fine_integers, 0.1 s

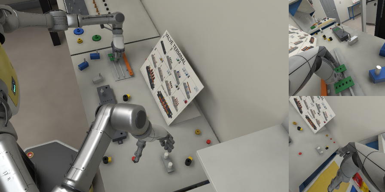R 538 -433 370, -17 -26 -95, 95 20 -23, 104, tips 9 -10 133, 25 112 135, 6 113 135, -11 113 131. L 608 361 28, -21 -3 -98, 0 100 -3, 8, tips 16 -33 134, 17 -67 135, 7 -47 72, -11 -45 64. Base. Camera 371 -798 1221, 21 56 -80, 94 -33 2
53834,-43250,36968,19063,24219,-4877,10370,874,-1010,13303,2487,11240,13487,648,11278,13530,-1136,11325,13130,60792,36141,2782,-62,-29341,471,837,1565,-3258,13361,1686,-6733,13480,694,-4698,7203,-1105,-4479,6353,0,0,0

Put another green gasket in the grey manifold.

53841,-43260,36955,19063,24219,-4876,10370,876,-993,13309,2491,11221,13493,655,11266,13535,-1140,11305,13136,60706,36129,3078,-71,-29333,477,13,1565,-4158,13161,1786,-5833,13280,694,-4698,6903,-1105,-4579,6053,-26,22,4
